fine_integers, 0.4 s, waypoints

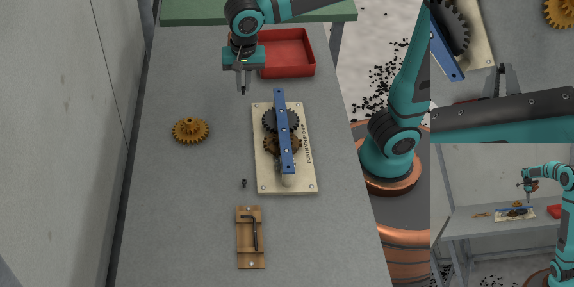R 556 177 102, 0 0 -100, 99 14 0, 12. Camera 469 1198 971, 11 -67 -73, -99 -13 -4
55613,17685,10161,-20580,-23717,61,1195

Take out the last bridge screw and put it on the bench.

56225,17766,3984,-20754,-23580,-27,0
